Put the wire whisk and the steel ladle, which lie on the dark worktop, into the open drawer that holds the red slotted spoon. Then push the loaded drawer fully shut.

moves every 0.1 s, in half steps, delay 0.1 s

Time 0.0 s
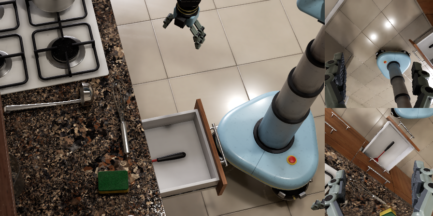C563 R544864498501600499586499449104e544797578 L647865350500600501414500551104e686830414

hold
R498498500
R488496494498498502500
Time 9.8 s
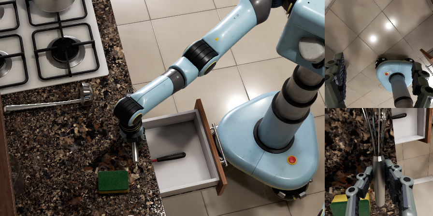C563 R507906422509600502599491510018e557864477 L647928349500600501414500551104e685896413

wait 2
R500498502
hold
R502496502
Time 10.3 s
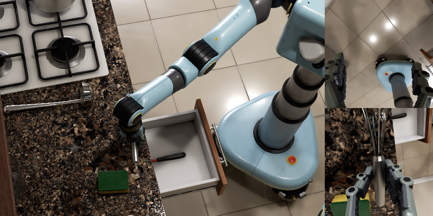C563 R507906422509600502599491510018e556864477 L647928349500600501414500551104e685896413

hold
hold
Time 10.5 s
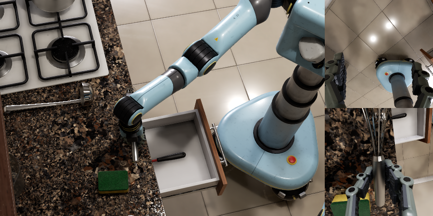C563 R507906422509600502599491510018e556864477 L647928349500600501414500551104e685896413

R515498481496504504500
R530494457494508508500
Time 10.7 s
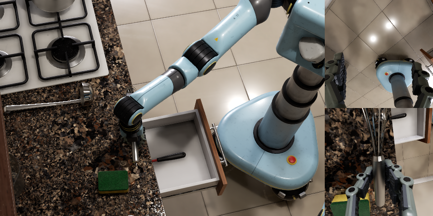C563 R507906422509600502599491509018e556864477 L647928349500600501414500551104e685896413

R551494438490510512500
R565494427485510515500
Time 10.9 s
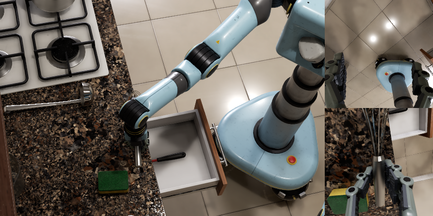C563 R511905416505600499600495506018e559866476 L647928349500600501414500551104e685896413

R579506431479506515500
R588518446475500513500
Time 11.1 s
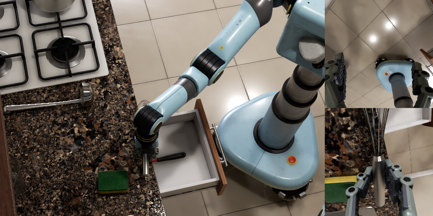C563 R518905408499600493600501503018e563872473 L647928349500600501414500551104e685896413

R589544474476488509500
R582564497478476505500
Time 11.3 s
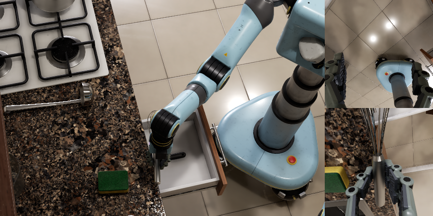C563 R528907403494598483600506504018e570882473 L647928349500600501414500551104e685896413

R565582517484470499500
R551592526488468498500
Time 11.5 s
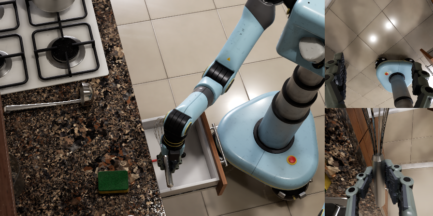C563 R536915404494597475599509513018e576894477 L647928349500600501414500551104e685896413

R541600532494466498500
R537602536498464498500
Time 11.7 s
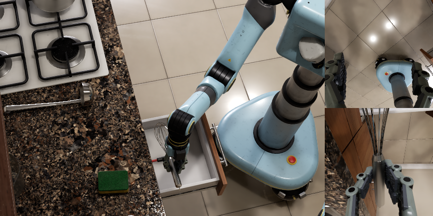C563 R541925407498596471597509524018e579903483 L647928349500600501414500551104e685896413

R535600535500464496500
R535600535502464496500
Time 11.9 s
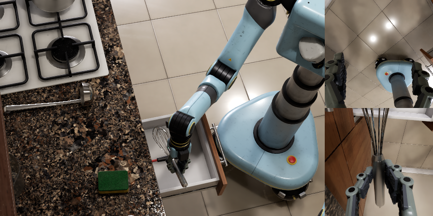C563 R545936410503596471593508536018e582909489 L647928349500600501414500551104e685896413

R535600535502466496500
R535598535502466496500
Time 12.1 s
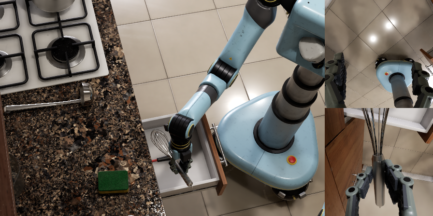C563 R547944413507596472589507545018e584913493 L647928349500600501414500551104e685896413

R535598535504464498500
R535598535504464498500
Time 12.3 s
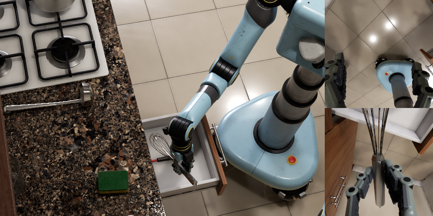C563 R552957417513596475581505559018e586917498 L647928349500600501414500551104e685896413

R531594535504464498500
R523588537502462500500
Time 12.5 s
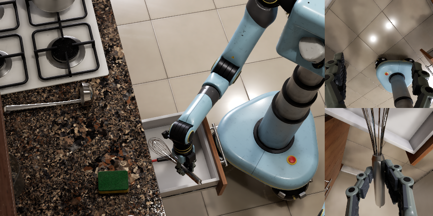C563 R555966420515596477574504567018e588919500 L647928349500600501414500551104e685896413

R515578535502462504500
R507568532502464508500
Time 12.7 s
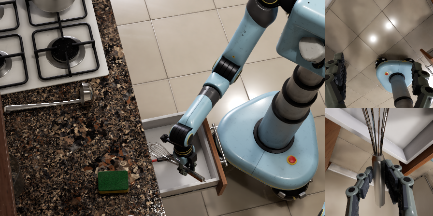C563 R558978425519596481561503579018e590920502 L647928349500600501414500551104e685896413

R503562530502464510500
R499558530500464510500
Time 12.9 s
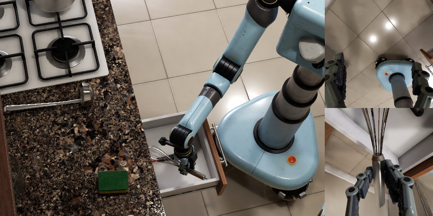C563 R558983427519597484553504585018e591921503 L647928349500600501414500551104e685896413

R495552530500464512500
R495548530498466512500
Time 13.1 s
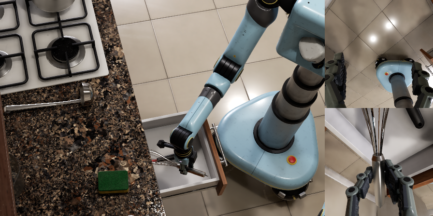C563 R558990430517598486541506591018e591922504 L647928349500600501414500551104e685896413

R497544524498470512500
R495540518498474510500
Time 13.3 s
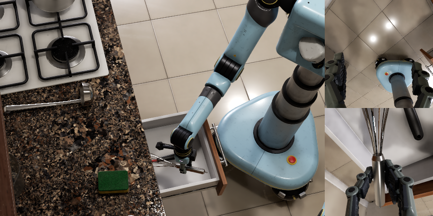C563 R557996434514598488526509596018e592923506 L647928349500600501414500551104e685896413

R496538512498476510500
R496538510500476512500
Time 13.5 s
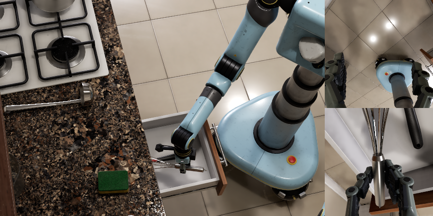C563 R557999435512599488516510598018e593923506 L647928349500600501414500551104e685896413

R498538508500476512500
R498536504498476512500
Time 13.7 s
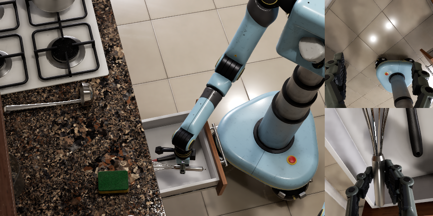C563 R556999436508599489507511599018e593923506 L647928349500600501414500551104e685896413

R496536502498476512500
R496534502498476512500
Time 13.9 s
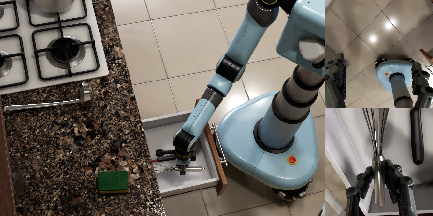C563 R556999436505599489497512599018e593923506 L647928349500600501414500551104e685896413

R498534500498476512500
R498536500498478512500
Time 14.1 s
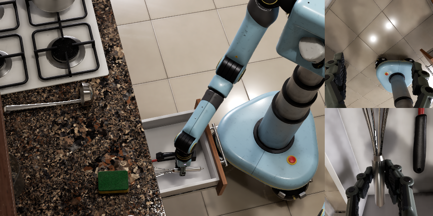C563 R556999437502599488488512599018e594923504 L647928349500600501414500551104e685896413

R498534498500484510500
R498530500500488508500
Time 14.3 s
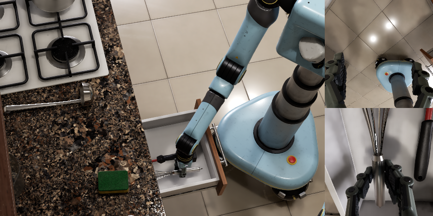C563 R555999436499599488480512597018e594922503 L647928349500600501414500551104e685896413

R500526500498492506500
R502526502
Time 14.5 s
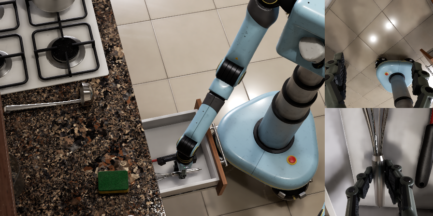C563 R555999436497599488476511596018e593921500 L647928349500600501414500551104e685896413

R502514500500498502500
R500504500
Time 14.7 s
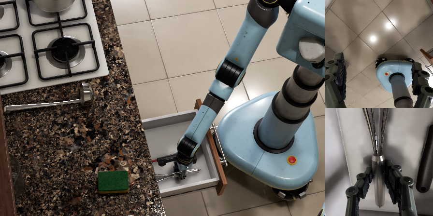C563 R555999436496599487475512596018e592920499 L647928350500600501414500551104e685896413

hold
hold
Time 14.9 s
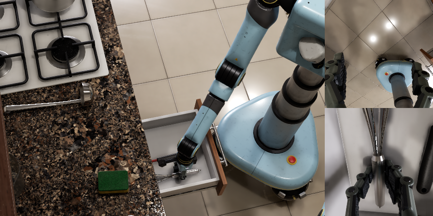C563 R555999436496599487474511596018e592919498 L647928349500600501414500551104e685896413

hold
hold
R500498500
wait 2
R500500500500500500518
hold
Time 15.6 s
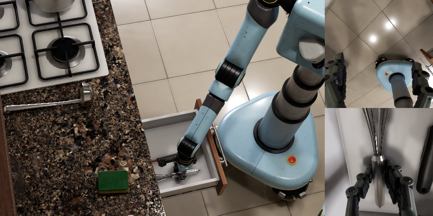C563 R555999436496599487475511596018e592919498 L647928349500600501414500551104e685896413

hold
hold
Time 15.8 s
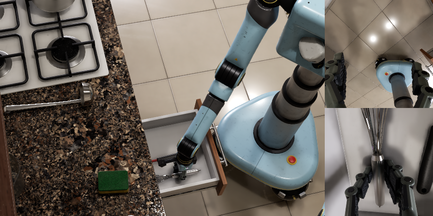C563 R555999436496599487475511596026e592919497 L647928349500600501414500551104e685896413

hold
hold
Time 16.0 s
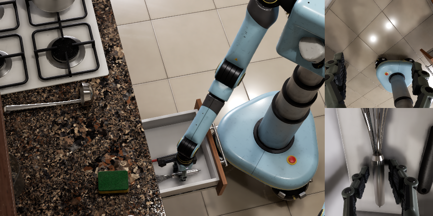C563 R555999436496599487475511596036e592919497 L647928349500600501414500551104e685896413

R498490500
R496470502
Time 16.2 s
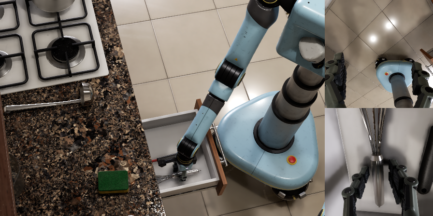C563 R555999436496599487475511596036e592919497 L647928349500600501414500551104e685896413

R490452510498502500500
R487444518
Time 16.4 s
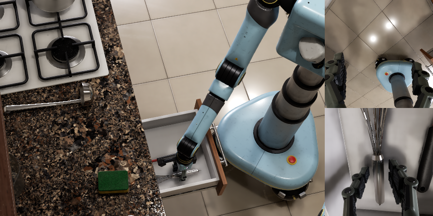C563 R555999436496599487475511596036e593921500 L647928349500600501414500551104e685896413

R481432525498502502500
R475418533496502504500
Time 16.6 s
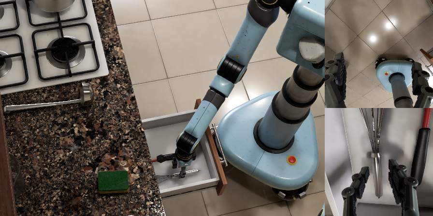C563 R554999438496599486475512596036e595924506 L647928349500600501414500551104e685896413

R474406537496502506500
R475402535496502506500
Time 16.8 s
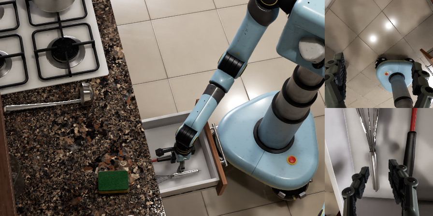C563 R551999441494599485476513596036e596927514 L647928349500600501414500551104e685896413

R477400529496502506500
R477398525498502506500
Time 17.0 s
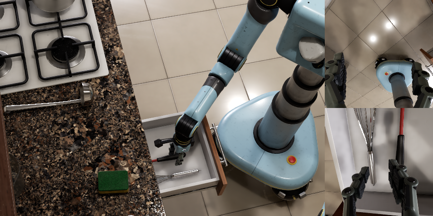C563 R549998444492598484476514596036e596928521 L647928350500600501414500551104e685896413

R477396523498502506500
R477396519498502506500
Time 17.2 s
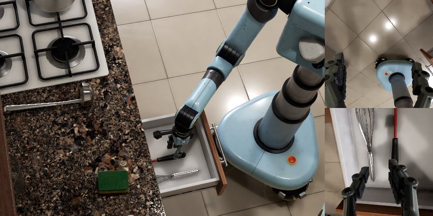C563 R546985448489598482477515596036e595929526 L647928349500600501414500551104e685896413

R475398519498502506500
R473396517496502506500
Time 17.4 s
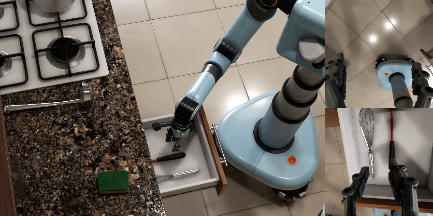C563 R544974450487597481477516596036e592928529 L647928349500600501414500551104e685896413

R471396517496502506500
R467396519498502504500
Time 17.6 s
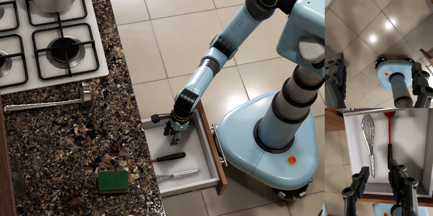C563 R542966451485597480477516596036e588927532 L647928349500600501414500551104e685896413

R465398519500502504500
R463398519498502504500
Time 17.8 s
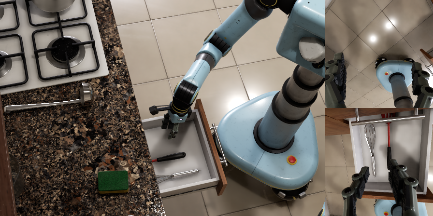C563 R538952454482596478477518596036e582924534 L647928349500600501414500551104e685896413

R459398518498502504500
R455400518498500504500
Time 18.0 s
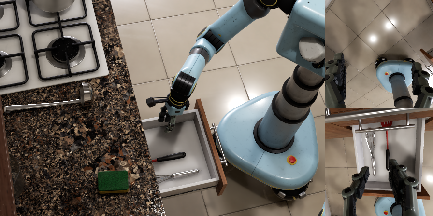C563 R536944455481596478478518596036e575921535 L647928349500600501414500551104e685896413

R449402516498500504522
R445406514498502504500
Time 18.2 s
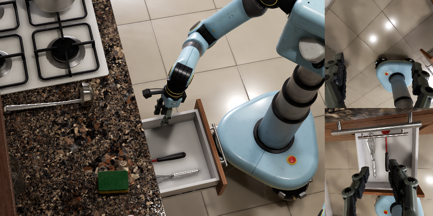C563 R530931458479595477477518596036e566915537 L647928349500600501414500551104e685896413

R439410512498502504540
R432416509498500502540
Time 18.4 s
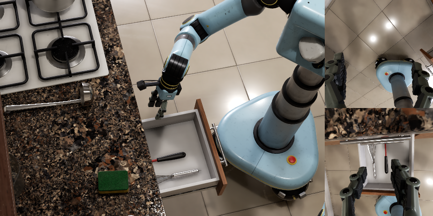C563 R524921459477594476478519596050e559909537 L647928349500600501414500551104e685896413

R424422507498500502538
R418428505
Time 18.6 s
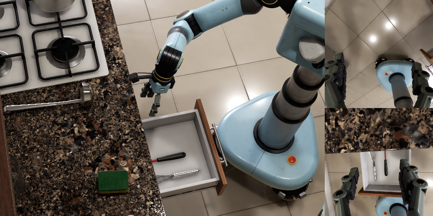C563 R517912460477594476478519596077e552902537 L647928349500600501414500551104e685896413

R414436503498500502500
R410442502
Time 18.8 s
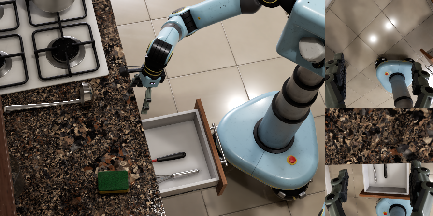C563 R509905461477594475477520595101e548896536 L647928350500600501414500551104e685896414

R406448502
R404454504502500500500
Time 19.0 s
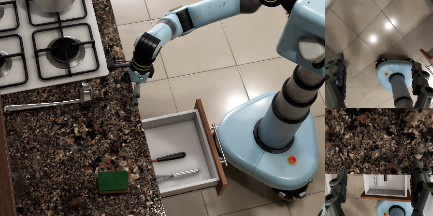C563 R499899461477594474477520595101e544891532 L647928349500600501414500551104e685896414

R400462506504500498500
R398468510508502496500
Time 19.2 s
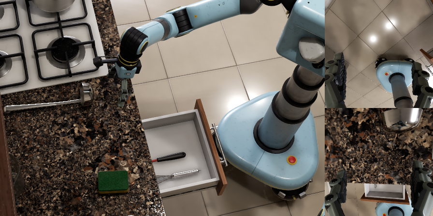C563 R492895461477594474477520595101e542886527 L647928350500600501414500551104e685896414

R405478514512502492500
R421492519518502489500
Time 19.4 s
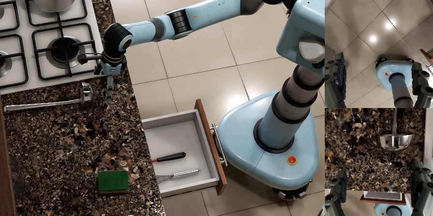C563 R478890462480595477478518596101e540879520 L647928350500600501414500551104e685897414

R441502520521502487500
R467506517518502491500
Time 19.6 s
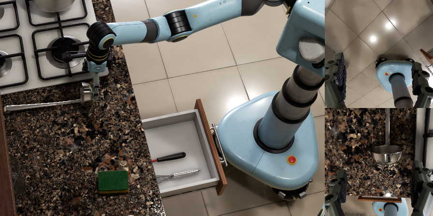C563 R471889464484597481478516596101e538870512 L647928349500600501414500551104e685897414

R488506512512500494500
R496504506
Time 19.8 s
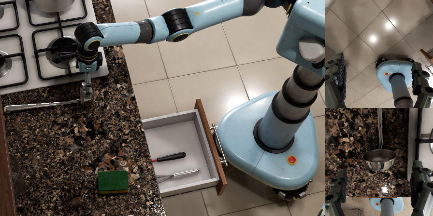C563 R465890466490599489480509598101e538860506 L647928349500600501414500551104e685896414

R498500502504500502500
hold
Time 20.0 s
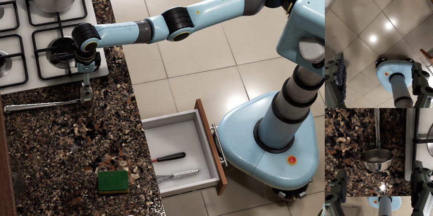C563 R465890467492599491480507598101e538858505 L647928349500600501414500551104e685896414

hold
R498522496
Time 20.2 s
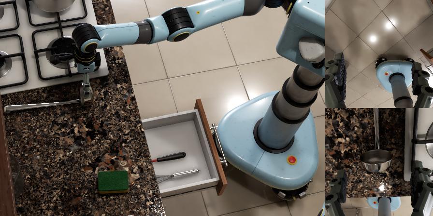C563 R464890467491599492480506598101e538858505 L647928349500600501414500551104e685896414

R496544492
R494560488
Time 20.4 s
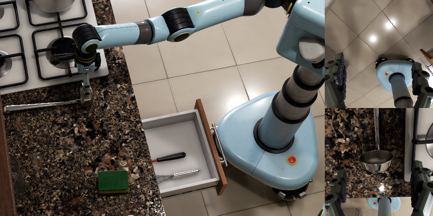C563 R464891467490599492480506598101e538859505 L647928349500600501414500551104e685896413

R494560490
R494556492
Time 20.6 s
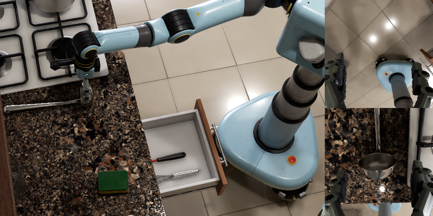C563 R463898465491599492480506598101e538860504 L647928349500600501414500551104e685896413

R494550496
R496544498
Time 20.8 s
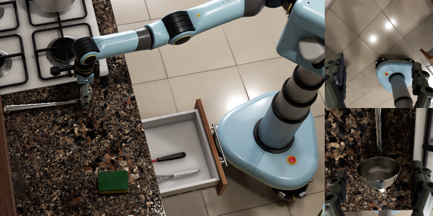C563 R463904464491599492480506598101e539861503 L647928349500600501414500551104e685896413

R496538498
R498522498
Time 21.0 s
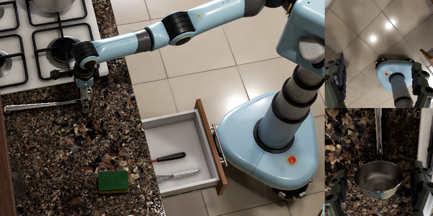C563 R462909464491599492480506598101e539861503 L647928349500600501414500551104e685896413

hold
hold
